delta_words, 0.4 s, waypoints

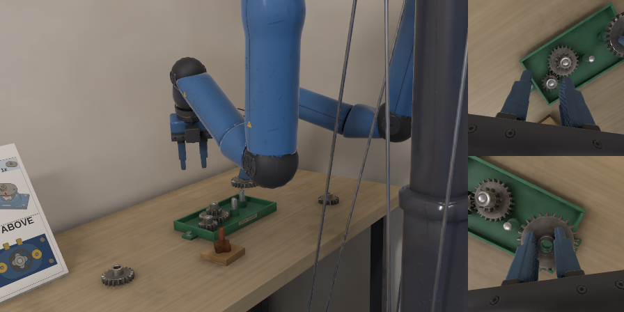R 9 390 1326, -32 95 3, 9 0 100, 24. L -114 321 1207, -4 95 29, 99 0 13, 38. Base. Camera 1375, -1 25 97, 100 5 0

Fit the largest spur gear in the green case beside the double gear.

R left 33 up 1 near 56 ccw 6 close 24 L right 0 B500500500
